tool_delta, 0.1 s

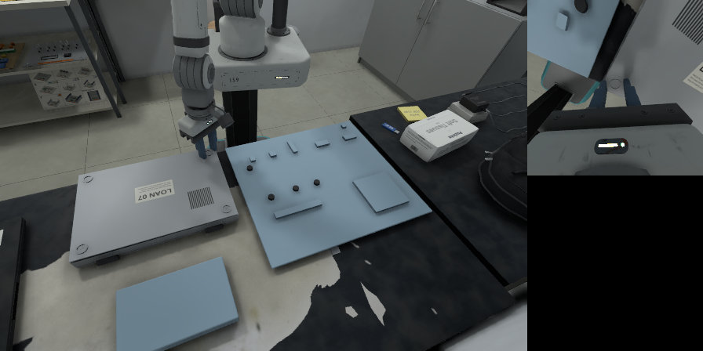R -133 495 509, 0 100 0, -60 0 -80, 30. Base. Camera 536, 3 76 65, 100 -3 0

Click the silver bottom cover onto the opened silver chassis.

R500502495500500500507 B500500500
